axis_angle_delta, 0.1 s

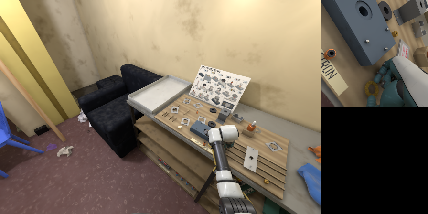R 493 -367 14, -32 -12 -94, 88 -40 -25, 18, tips 16 19 107, 18 61 108, 6 44 74, -10 40 65, -21 39 59. Base. Head 2 39. Camera 77 -1 696, 77 3 -64, 3 -100 0

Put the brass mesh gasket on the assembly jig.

position: -0.1 0.0 0.2; gripper: 0.2; thumb: 0.1 0.5 -0.1; index: 0.1 -0.4 -0.2; middle: 0.0 0.0 -0.3; ring: 0.0 0.0 -0.3; little: 0.1 0.0 -0.3
base: 0.0 0.0 0.0
